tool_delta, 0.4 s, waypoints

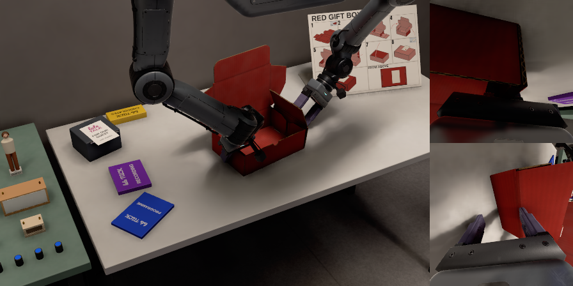R 267 984 1496, -61 67 -42, -55 -74 -38, 75. L 28 1022 1339, -27 88 39, -82 0 -58, 13. Base. Camera 1045, -1 59 81, 100 1 0

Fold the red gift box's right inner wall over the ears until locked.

R499528503500499500490 L501500505500496499491 B500500500
